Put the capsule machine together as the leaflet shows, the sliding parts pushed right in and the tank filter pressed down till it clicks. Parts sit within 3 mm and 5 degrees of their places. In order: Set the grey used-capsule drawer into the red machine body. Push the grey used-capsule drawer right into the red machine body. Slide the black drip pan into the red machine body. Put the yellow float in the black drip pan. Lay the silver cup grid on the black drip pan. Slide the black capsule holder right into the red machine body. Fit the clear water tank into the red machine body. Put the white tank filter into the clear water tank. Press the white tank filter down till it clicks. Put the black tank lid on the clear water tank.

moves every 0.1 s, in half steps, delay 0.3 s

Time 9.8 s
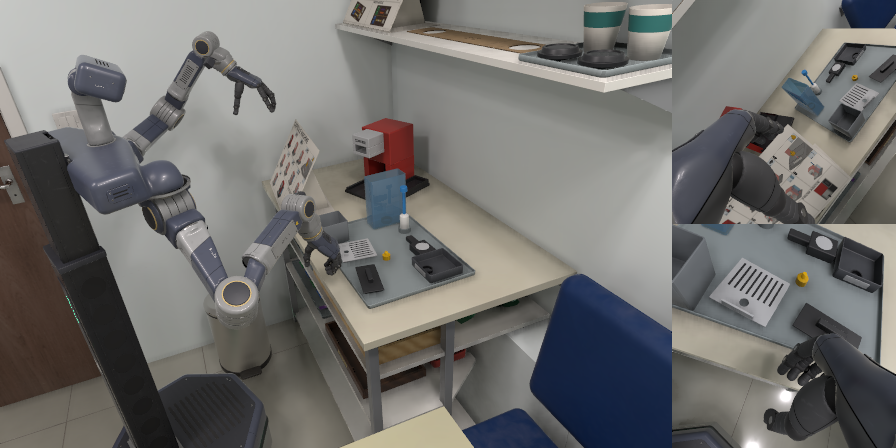C528 R470689535464592513592533520044t515517624i521576626m504577625r488577622l473579609e427653453 L425595631500600500400500502096t515512623i521394624m504394625r487393622l472396602e346597653

R505536464482502491500
R500532482488502492500
R497520492i500503500
Ri500506500
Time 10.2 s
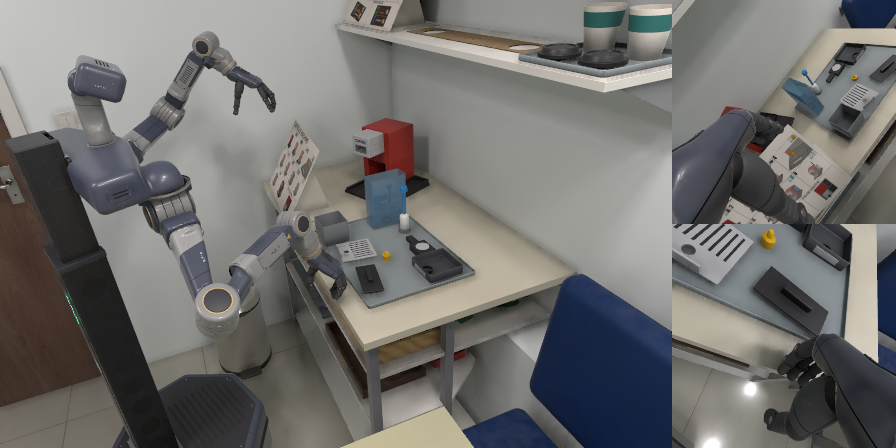C528 R473697520473596499595527513044t515517624i521576626m504577625r488577622l473579609e422652449 L425595631500600500400500502096t515512623i521394624m504394625r487393622l472396602e346597653

Ri500507500m500505502
Ri500508501m500506502
Ri500510501m499507503
R501500498i500511501m499508503e505490503 L501490498e500492500
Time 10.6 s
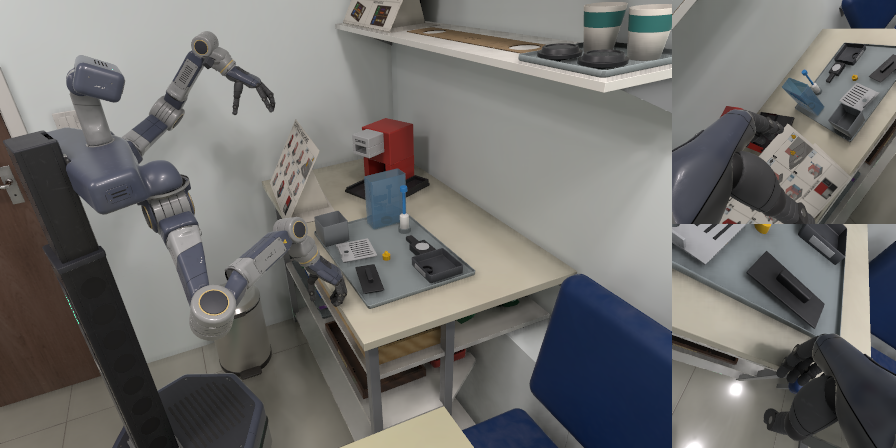C528 R473700518478597494597523511039t515517624i521571625m504572624r488577622l473579609e420653449 L424595631500600500400500502096t515512623i521394624m504394625r487393622l472396602e346597653

R501486498i500511501m499508503e505474503 L501476498e500478500
R503470499i501510501m500508502e505462503 L500462496e500464500
R502452501i501509501m500503500e507456504 L497452496e501454498
R497446501i501500500m500498499e505456503 L496448500e502454496
